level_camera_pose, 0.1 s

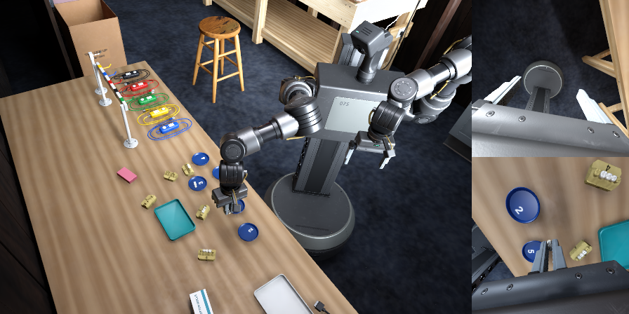R 34 976 655, 0 100 0, -89 0 -46, 9. L 492 817 763, 0 100 0, -99 0 13, 110. Camera 1046, 4 73 68, 100 -6 0
R508744414500600500411500454009 L623704441500600500401500513110

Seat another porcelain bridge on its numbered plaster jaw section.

R500744421500600500401500488006
